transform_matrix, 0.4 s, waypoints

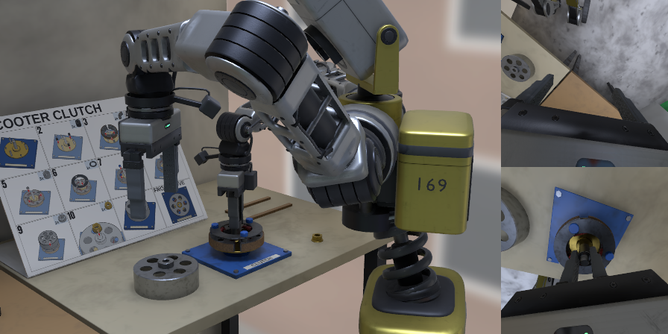R 343 -230 83, 0 0 -100, 0 -100 0, 21. L 319 248 296, 0 0 -100, 0 100 0, 110. Base. Camera -76 1138 618, 26 -92 -28, -96 -27 -1
right matrix: 1.000 0.001 0.001 0.343 0.001 -1.000 -0.001 -0.230 0.001 0.001 -1.000 0.083; gripper: 0.021
left matrix: -1.000 0.000 0.000 0.319 0.000 1.000 -0.001 0.248 0.000 -0.001 -1.000 0.296; gripper: 0.110
base: 0.000 0.000 0.000

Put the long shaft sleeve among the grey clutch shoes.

right matrix: 1.000 -0.007 -0.008 0.343 -0.007 -1.000 -0.004 -0.230 -0.008 0.004 -1.000 0.074; gripper: 0.000
left matrix: -1.000 0.000 0.000 0.319 0.000 1.000 -0.001 0.247 0.000 -0.001 -1.000 0.297
